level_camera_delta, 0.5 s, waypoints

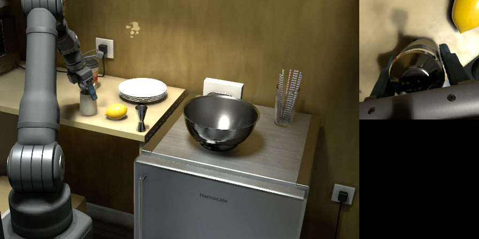R -307 723 1611, 26 94 22, 65 0 -76, 60. Camera 1652, 2 45 89, 100 -4 0

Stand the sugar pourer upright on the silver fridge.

R537409487500502500487
